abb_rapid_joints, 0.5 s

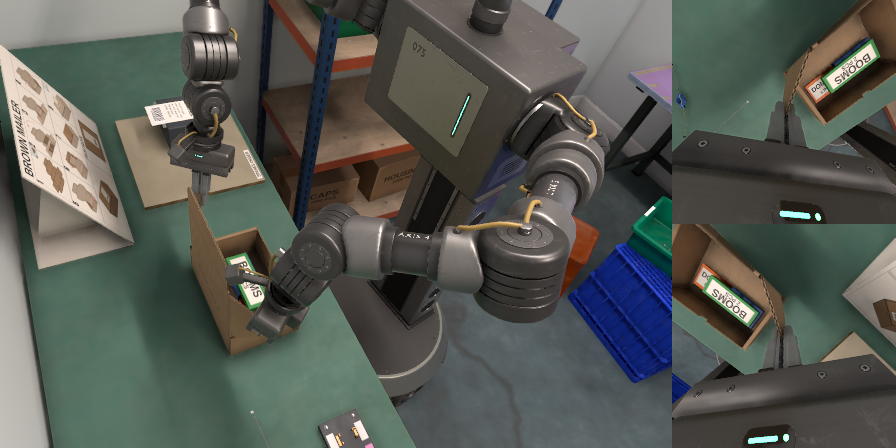R joints 109 27 -121 107 -51 0 -53, 554 -156 172, 20 19 -96, 68 -73 0, 2. L joints 104 25 -115 92 -55 10 -81, 600 151 172, 13 -23 -96, -87 -50 0, 2. Torso joints 775. Camera 859 498 973, -48 -44 -76, -79 59 16
T_ROB_R: MoveAbsJ [109.1,26.6,-120.6,107.4,-51.3,0.5,-53.2], vmax, fine, tool0;
T_ROB_R: g_MoveTo 2.4;
T_ROB_L: MoveAbsJ [104.1,24.9,-115.0,91.7,-54.8,10.1,-80.7], vmax, fine, tool0;
T_ROB_L: g_MoveTo 2.4;
Set_torso [775.1];

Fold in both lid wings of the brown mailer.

T_ROB_R: MoveAbsJ [106.9,11.5,-116.6,102.2,-63.6,-7.1,-2.1], vmax, fine, tool0;
T_ROB_R: g_MoveTo 0.0;
T_ROB_L: MoveAbsJ [102.5,18.2,-110.3,99.5,-66.1,-7.9,-19.9], vmax, fine, tool0;
T_ROB_L: g_MoveTo 0.0;
